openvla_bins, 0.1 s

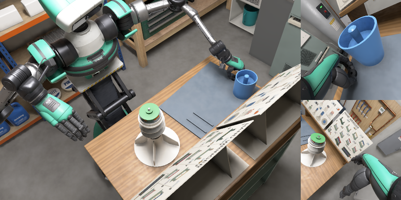R -255 80 852, 12 60 79, 85 34 -39, 96, tips 15 -12 123, 21 106 124, 4 106 125, -13 107 122, -28 104 102. L 449 -122 1391, 12 60 79, -99 0 15, 22, tips 15 -28 125, 23 -64 125, 7 -65 125, -10 -40 64, -21 -39 57. Base. Camera 1964, -12 -60 -79

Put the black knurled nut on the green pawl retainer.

128 128 128 128 128 128 255 128 128 128 128 128 128 128 128 128 128 128 128 128 128 128 128 128 128 128 128 128 19 128 128 128 128 129 128 128 129 127 128 128 127 128 128 128 128 128 128
